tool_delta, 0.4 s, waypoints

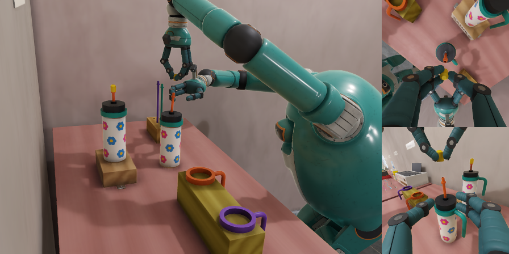R -16 305 1127, -39 11 -91, -92 2 40, 39, tips 0 -29 145, 12 27 147, -12 28 146. L -36 218 1071, 0 100 0, -90 0 44, 5, tips 0 12 145, 12 -10 146, -12 -10 147. Base. Camera 527, 2 34 94, 100 -5 0

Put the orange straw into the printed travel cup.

R500499501500500500500t500500500i500500500m500500500 L508500522498504499495t500493497i500510496m500503499 B500500500
